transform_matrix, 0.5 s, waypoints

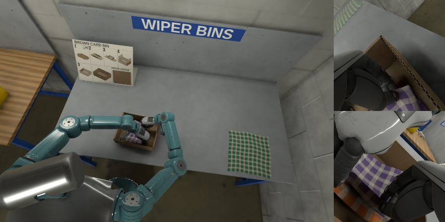R 535 -164 862, 0 14 -99, 1 99 14, 0, tips 16 42 123, 22 56 124, 4 58 124. L 442 -161 862, 0 14 -99, 1 99 14, 0, tips 15 -43 123, 20 -56 125, 4 -55 124. Base. Camera 126 -334 1978, 44 5 -90, 20 -98 5
right matrix: -1.000 0.010 -0.001 0.535 0.010 0.990 0.142 -0.164 0.002 0.141 -0.990 0.862; gripper: 0.000; thumb: 0.016 0.042 0.123; index: 0.022 0.056 0.124; middle: 0.004 0.058 0.124
left matrix: -1.000 0.009 0.004 0.442 0.009 0.990 0.140 -0.161 -0.003 0.140 -0.990 0.862; gripper: 0.000; thumb: 0.015 -0.043 0.123; index: 0.020 -0.056 0.125; middle: 0.004 -0.055 0.124
base: 0.000 0.000 0.000

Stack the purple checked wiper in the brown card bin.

right matrix: -1.000 0.010 -0.001 0.535 0.009 0.990 0.141 -0.163 0.002 0.141 -0.990 0.863; gripper: 0.008; thumb: 0.015 0.035 0.125; index: 0.021 0.058 0.126; middle: 0.004 0.059 0.125
left matrix: -1.000 0.009 0.005 0.442 0.009 0.990 0.139 -0.161 -0.003 0.139 -0.990 0.862; gripper: 0.009; thumb: 0.015 -0.035 0.124; index: 0.022 -0.059 0.125; middle: 0.004 -0.059 0.126
